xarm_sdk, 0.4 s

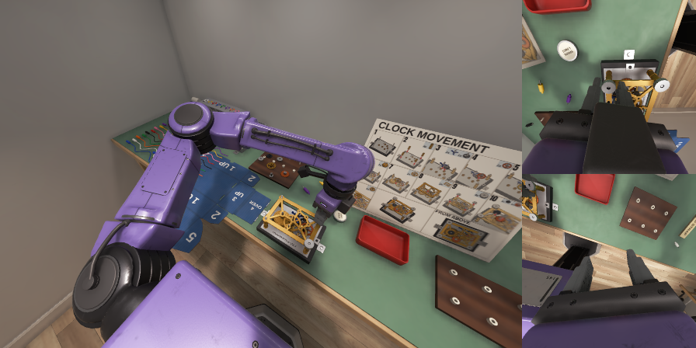R 370 -247 315, 0 0 -100, 46 -89 0, 62. L 433 28 90, 0 0 -100, -97 25 0, 31. Base. Head 32 46. Camera 118 43 538, 58 37 -72, 53 -85 0
right.set_servo_cartesian([370.2, -246.7, 315.0, 180.0, -0.2, 27.4])
right.set_gripper_position(559)
left.set_servo_cartesian([433.1, 28.1, 89.6, 179.8, 0.0, -104.6])
left.set_gripper_position(281)
base.move(0.0, 0.0, 0.0)
head.move(32.1, 46.4)

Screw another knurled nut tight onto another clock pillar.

left.set_servo_cartesian([433.4, 27.7, 90.3, 179.9, 0.0, -41.1])
